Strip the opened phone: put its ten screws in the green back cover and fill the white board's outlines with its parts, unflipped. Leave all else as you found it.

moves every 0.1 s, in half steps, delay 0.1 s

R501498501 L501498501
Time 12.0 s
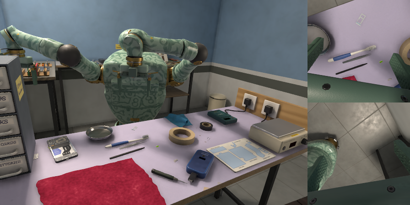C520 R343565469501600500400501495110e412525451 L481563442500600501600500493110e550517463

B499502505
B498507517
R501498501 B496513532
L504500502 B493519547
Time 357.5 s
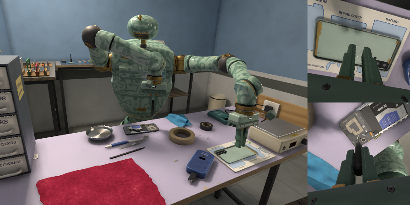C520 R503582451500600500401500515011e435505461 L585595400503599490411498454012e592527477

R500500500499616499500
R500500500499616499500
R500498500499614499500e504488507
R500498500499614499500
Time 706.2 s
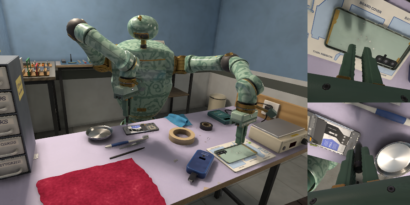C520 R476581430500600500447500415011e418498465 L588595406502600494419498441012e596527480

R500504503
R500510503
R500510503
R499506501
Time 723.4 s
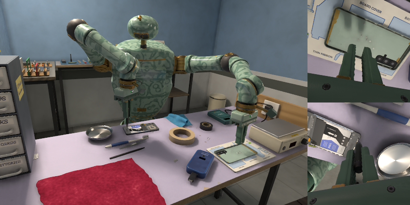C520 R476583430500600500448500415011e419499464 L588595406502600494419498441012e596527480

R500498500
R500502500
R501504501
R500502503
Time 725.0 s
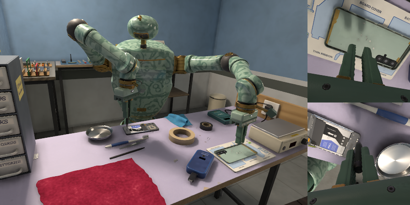C520 R476583430500600499448499415011e419499464 L588595406502600494419498441012e596527480

R500498503
R500496503
hold
R499498501
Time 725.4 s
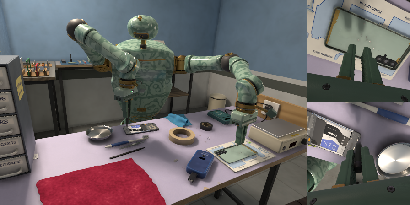C520 R476583431500600500448500415011e418499464 L588595406502600494419498441012e596527480

R499500501
R499502501
R500502500
hold
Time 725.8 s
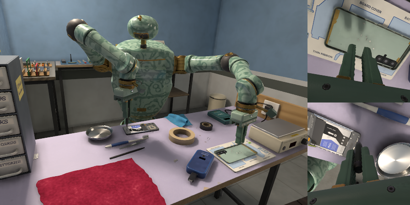C520 R476583431500600500448500415011e418499464 L588595406502600494419498441012e596527480

hold
R500500503500498500500
R500500503500484500500
R500502503500466500500
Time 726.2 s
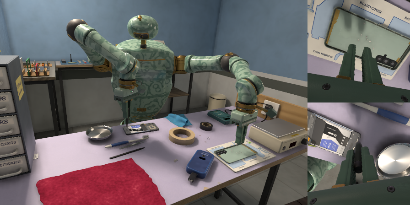C520 R476583431500600500450500413011e418499464 L588595406502600494419498441012e596527480

R500502500500446500500
R501502501501428501500
R501502501501410501500
R500502503503396500500
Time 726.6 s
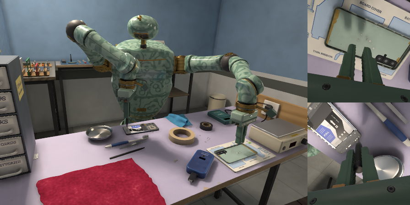C520 R476583430499600500493500400011e418500464 L588595406502600494419498441012e596527480

R500502503503390500500
R500502503503390500500
R500502503501390501500
R500502503501390501500
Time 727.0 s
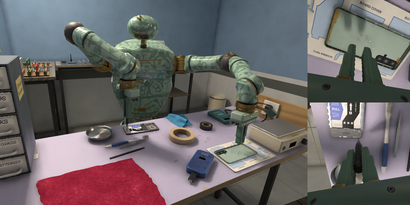C520 R476583431500600500568500427011e416502462 L588595406502600494419498441012e596527480

R499502501503390500500
R499502501503390500500
R499502501501390501500e500500500
R500502503501390501500
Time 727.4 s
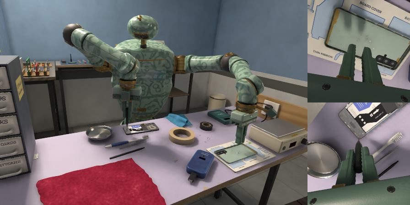C520 R476583430500600500600500501011e415504462 L588595406502600494419498441012e596527480

R499502501501390501500
R499502501501390501500
R499502501501390501500
R499502501501390501500
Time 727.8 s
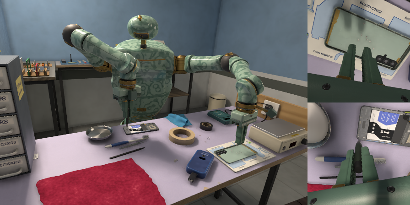C520 R476583431500600500567500575011e415504461 L588595406502600494419498441012e596527480

R497502500501390501500
R497502500501390501500
R497502500501390501500
R497502500501390501500
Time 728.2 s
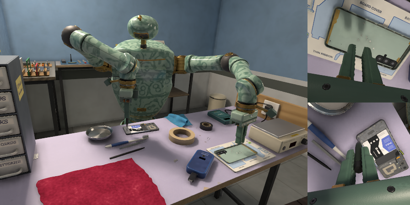C520 R476583431500600500490500600011e414506461 L588595406502600494419498441012e596527480

R499502501500390503500
R499502501500390503500e504496502
R499502499501390501500
R499502499501392501500
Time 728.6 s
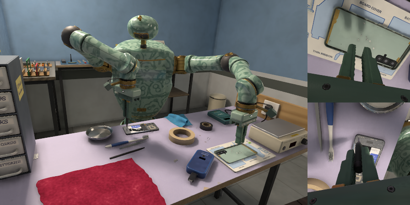C520 R476583431500600500420500560011e414506461 L588595406502600494419498441012e596527480

R500502500500392500500
R500502500500390500500
R500502500500388500500
R500502500500396500500
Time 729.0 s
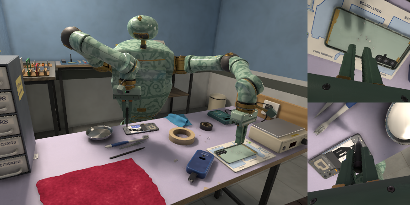C520 R475583430500600500402500482011e413507460 L588595406502600494419498441012e596527480

R500502500500436500500
R500502500500478500500
hold
hold
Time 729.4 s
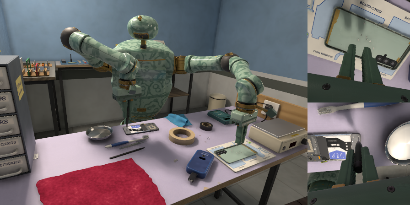C520 R475583430500600500416500445011e413508460 L588595406502600494419498441012e596527480

R501496501
R500492503500502500500
R499490501500514500500
R499490501499532499500
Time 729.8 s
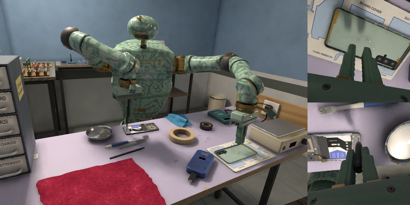C520 R475582430500600500415500447011e413507460 L588595406502600494419498441012e596527480

R500492500497566500500e507488505
R501494501500598500500
R500496503499612499500
R499498501499616499500
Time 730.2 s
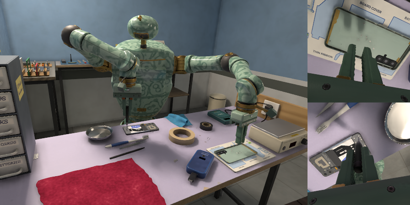C520 R476581430500600500400500501011e414505461 L588595406502600494419498441012e596527480

R499498501499616499500
R500498503499616499500
R499498501499616499500e504490504
R499500501499616499500
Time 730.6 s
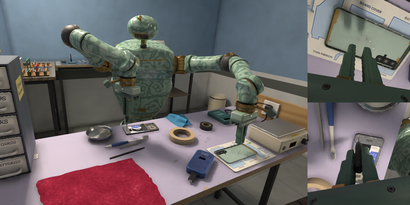C520 R475581431500600500437500578011e413505461 L588595406502600494419498441012e596527480

R501500501499616499500
R500500503499616499500
R499498501499616499500
R499498501499616499500
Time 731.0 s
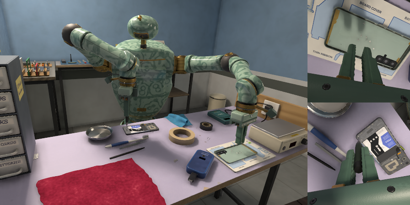C520 R475581431500600500520500598011e414504462 L588595406502600494419498441012e596527480

R500498500499616499500
R501498501499616499500e507490505
R501498501499616499500
R500498503500616500500
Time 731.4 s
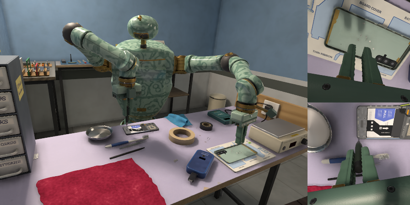C520 R476581431500600500588500547011e415503462 L588595406502600494419498441012e596527480

R499500501500616500500
R500498500499618499500
R501498501499616499500
R500498503499616499500e513488505
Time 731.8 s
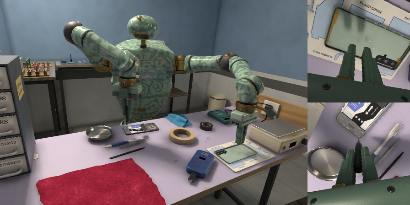C520 R476581430500600500592500462011e415502463 L588595406502600494419498441012e596527480

R499498501499616501500
R500498500500616500500
R500500500499616499500
R500498500499616499500
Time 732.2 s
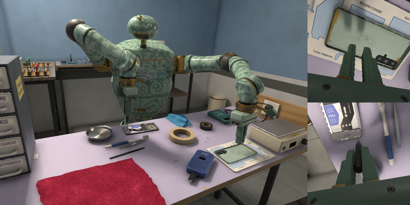C520 R476581430500600500529500404011e418499464 L588595406502600494419498441012e596526480

R500498503499616499500
R499498501499608499500
R499498501500568500500
R500498500500524500500
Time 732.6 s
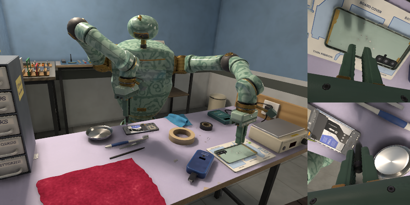C520 R476581430500600500451500413011e419497465 L588595406502600494419498441012e596526480

hold
hold
R500504503
R500510503
R499510501
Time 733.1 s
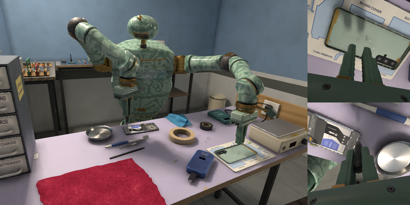C520 R476581430500600500447500415011e419497465 L588595406502600494419498441012e596526480

R499506501
hold
R500500503
hold
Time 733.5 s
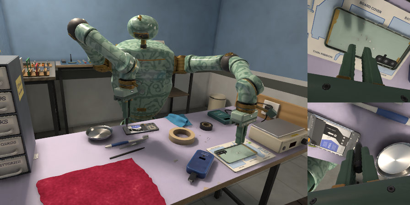C520 R476583430500600500448500415011e419498465 L588595406502600494419498441012e596526480

hold
hold
R499500501500484500500
R499502501500466500500
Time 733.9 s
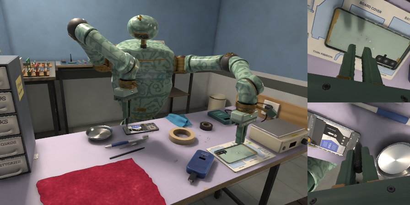C520 R476583430500600500448500415011e419498465 L588595406502600494419498441012e596526480

R499502501500446500500
R501502501501426501500
R501502501501408501500
R500502503501396501500e497506497
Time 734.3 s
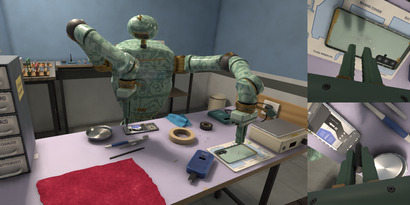C520 R476583430500600500484500401011e418499464 L588595406502600494419498441012e596527480

R500502503503392500500
R500502503503390500500
R500502503501390501500
R500502503501390501500
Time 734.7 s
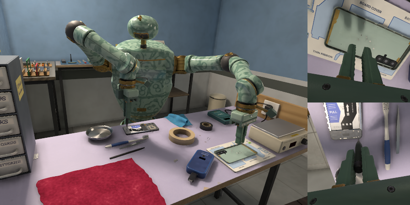C520 R476583430500600500560500420011e417501463 L588595406502600494419498441012e596527480

R500502503503390500500
R500502503503390500500
R500502503503390500500
R500502503503390500500
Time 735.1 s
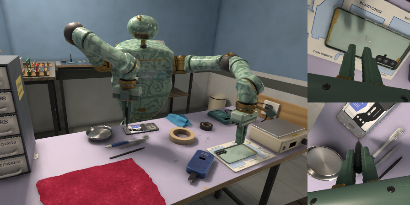C520 R476583430500600500599500490011e416503462 L588595406502600494419498441012e596527480

R499502501503390500500e496504498
R499502501501390501500
R499502501501390501500
R499502501501390501500
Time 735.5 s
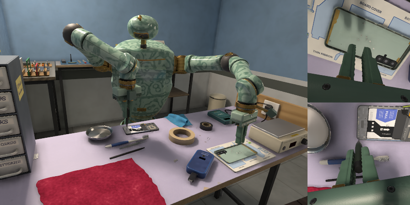C520 R476583431500600500575500567011e415504462 L588595406502600494419498441012e596526480

R499502501501390501500
R499502501501390501500
R499502501501390501500
R497502500501390501500
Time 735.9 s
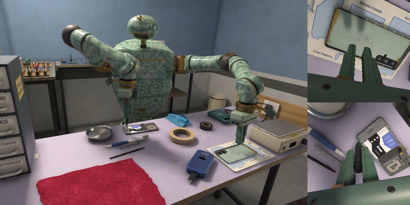C520 R476583431500600500501500600011e414505461 L588595406502600494419498441012e596527480

R499502499501390501500e501502499
R499502499501390501500
R500502500500390503500
R500502500499390501500
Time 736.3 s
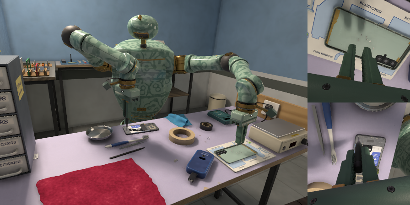C520 R475583430500600500427500568011e414506461 L588595406502600494419498441012e596526480

R500502500500390500500
R499502499500390500500
R500502500501390501500
R500502500501398501500
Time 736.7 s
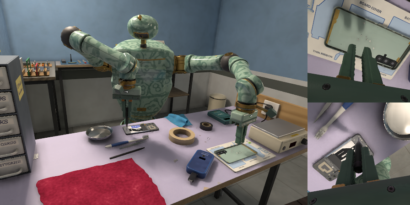C520 R475583431500600500400500492011e413507460 L588595406502600494419498441012e596526480

R500502500500436500500
hold
R500502500499496499500
hold
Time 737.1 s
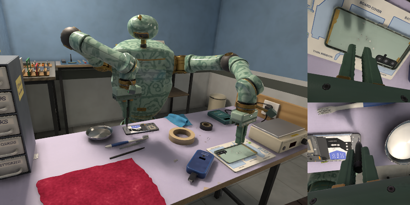C520 R475583430500600500416500446011e413507460 L588595406502600494419498441012e596526480

hold
R500496500
R499492501500502500500
R500490503500514500500
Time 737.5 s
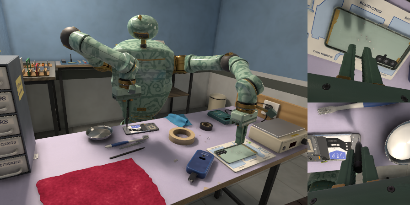C520 R475583430500600500416500446011e413507460 L588595406502600494419498441012e596526480

R500490503500532500500e504490504
R501492501499566499500e503488506
R500494500497598500500
R499494501499612499500
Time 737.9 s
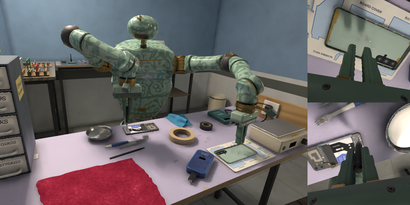C520 R475581431500600500402500481011e413505461 L588595406502600494419498441012e596527480

R499498501499614499500
R499500501499614499500
R501500501499614499500
R500498503499616499500e506492503
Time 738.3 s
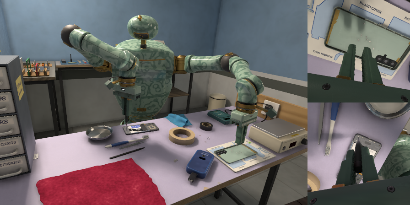C520 R475581431500600500421500562011e413505461 L588595406502600494419498441012e596526480

R499498501499616499500
R500498500499616499500
R499498501499616499500
R500498503499614499500
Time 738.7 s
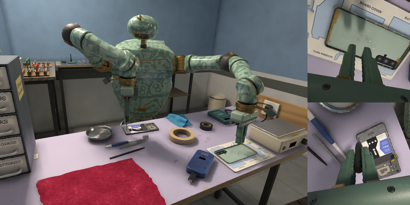C520 R475581431500600500498500600011e414504462 L588595406502600494419498441012e596526480

R500498503499614499500e507490505
R501500501499616499500
R501498501499616499500
R499498501499616499500
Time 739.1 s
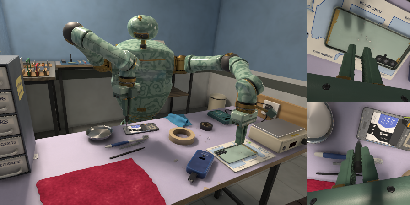C520 R475581431500600500575500566011e415502463 L588595406502600494419498441012e596527480

R499498501499616499500
R501500501499616499500
R501498501500614500500e510490505
R500498500500616500500
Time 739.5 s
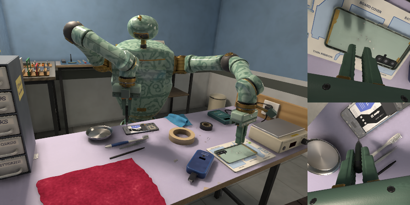C520 R475581431500600500599500485011e415501463 L588595406502600494419498441012e596527480

R499498501499616499500
R499500501499614499500
R499498501499606499500e510486508
R501498501500568500500
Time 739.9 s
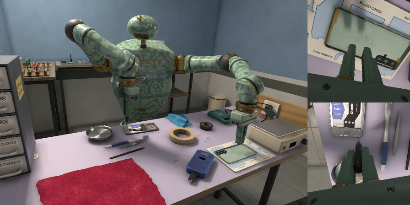C520 R475581431500600500553500415011e417499464 L588595406502600494419498441012e596527480

R501498501500524500500
hold
hold
R499504501
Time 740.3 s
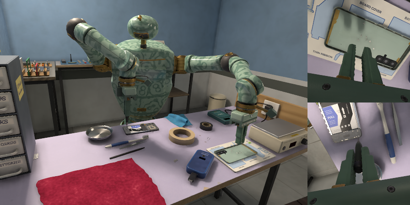C520 R475581431500600500535500406011e418498465 L588595406502600494419498441012e596527480

R499510501
R500510500
R500506500
hold
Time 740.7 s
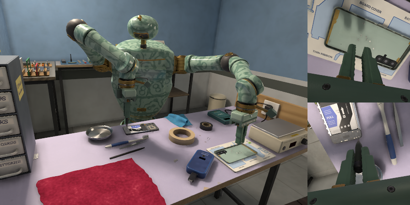C520 R475583430500600500535500406011e418499464 L588595406502600494419498441012e596527480

hold
hold
R500500503500484500500
R500502503500466500500
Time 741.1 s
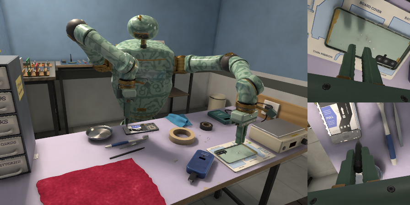C520 R475583430500600500536500407011e418499464 L588595406502600494419498441012e596526480

R500502503501446501500
R500502500501426501500
R499502501501410501500
R499502501501400501500
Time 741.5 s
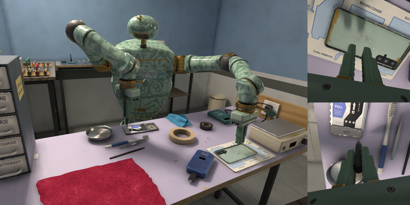C520 R475583430500600500574500433011e417500463 L588595406502600494419498441012e596526480

R500502503501394501500
R499500501501392501500
R499500501501392501500
R499500501501394501500
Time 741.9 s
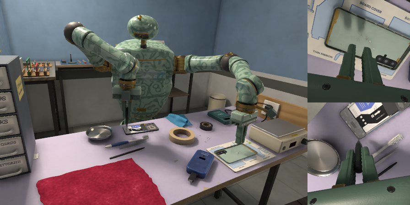C520 R475583430500600500600500507011e416502463 L588595406502600494419498441012e596527480

R499500501501394501500
R499500501501394501500e501502499
R499500501501394501500
R499500501501394501500
